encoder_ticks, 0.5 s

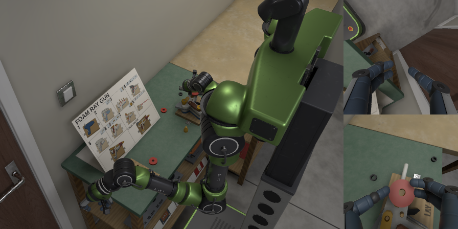R joints 4 -14 124 -13 -66 144, 446 -349 80, 8 -59 -81, -94 -30 13, 38, tips 0 -28 128, 12 25 130, -12 30 130. L joints 32 -8 131 -14 -71 -156, 420 459 136, 23 11 -97, 55 80 22, 30, tips 0 24 146, 12 -24 146, -12 -23 146. Torso joints 668. Base. Camera -106 829 1281, 34 -59 -73, -85 -53 3
2092,1888,3460,1899,1296,3681,38,0,-28,128,12,25,130,-12,30,130,2414,1956,3536,1889,1241,269,30,0,24,146,12,-24,146,-12,-23,146,668,0,0,2048

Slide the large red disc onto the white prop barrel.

2477,2074,3340,2447,993,3640,23,0,-24,127,12,24,130,-12,23,129,2413,1956,3536,1889,1241,269,30,0,24,146,12,-24,147,-12,-23,146,668,0,0,2048
